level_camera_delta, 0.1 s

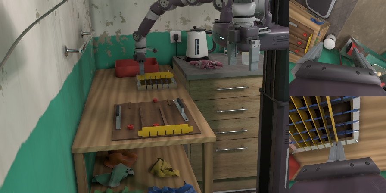R -46 481 2001, 0 100 0, 7 0 -100, 2. L 306 253 1095, 1 100 0, 41 0 -91, 94. Base. Camera 571, -2 30 95, 100 6 0

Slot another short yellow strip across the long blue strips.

R500504500500500500498 L500500500500500500500 B500500500
